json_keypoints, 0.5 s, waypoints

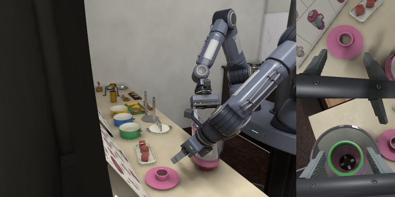R 458 92 197, 17 59 -79, 96 -27 0, 79. L 620 178 147, 31 -57 -76, -88 -48 0, 70. Base. Camera 937 769 572, -30 -90 -31, -94 33 -3
{"right": {"points": [437.9, 20.1, 291.3, 410.4, 104.8, 196.9, 505.7, 78.2, 197.1]}, "left": {"points": [582.9, 246.1, 238.5, 580.5, 156.4, 146.9, 659.6, 199.4, 147.0]}, "base": [0.0, 0.0, 0.000]}

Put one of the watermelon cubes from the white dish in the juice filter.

{"right": {"points": [482.3, -16.6, 327.3, 463.8, 68.2, 232.7, 549.8, 38.3, 232.9]}, "base": [-0.1, 0.2, 0.000]}
